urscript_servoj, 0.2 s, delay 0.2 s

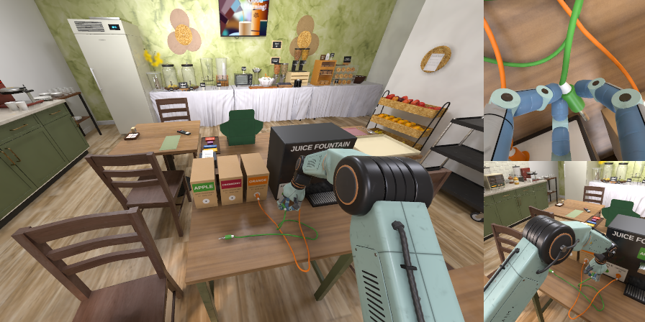R joints 7 37 81 14 52 -61, 570 -22 879, 5 17 -98, 69 70 16, 10, tips 0 -11 144, 16 12 147, -8 -1 142. Torso joints 230. Base. Camera 63 206 1496, 83 -3 -56, -4 -100 0
servoj([0.1143, 0.6397, 1.4086, 0.2522, 0.9104, -1.0670])
rq_move(237)
set_thumb([0.000, -0.011, 0.144])
set_index([0.016, 0.012, 0.147])
set_middle([-0.008, -0.001, 0.142])
set_torso([0.230])
set_base([0.000, 0.000, 0.0000])

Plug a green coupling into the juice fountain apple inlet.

servoj([0.1795, 0.7700, 1.2229, 0.2680, 0.9625, -0.8743])
rq_move(255)
set_thumb([0.000, 0.000, 0.138])
set_index([-0.004, -0.004, 0.134])
set_middle([0.006, -0.004, 0.134])
set_base([0.000, 0.000, 0.0002])
